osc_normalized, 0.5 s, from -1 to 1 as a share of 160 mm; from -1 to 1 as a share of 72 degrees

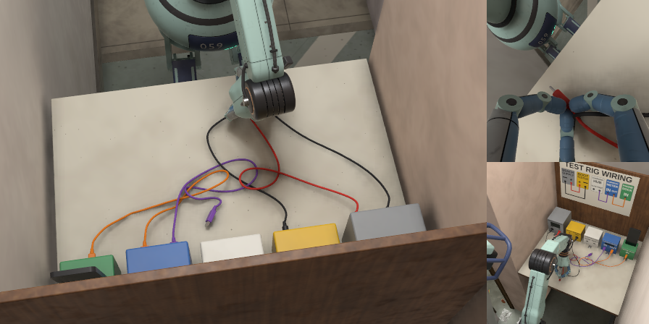R 335 19 24, -53 -10 -84, 83 16 -54, 6, tips 0 -11 130, 10 5 132, -9 4 132. Base. Camera 1126 -98 1328, -44 6 -90, 16 99 -1

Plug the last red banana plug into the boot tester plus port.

[-0.001, 0.000, 0.086, 0.000, 0.000, 0.000, 1.00, 0.000, 0.007, -0.001, 0.000, 0.000, 0.000, 0.000, 0.000, 0.000, 0.000, 0.000, 0.000]
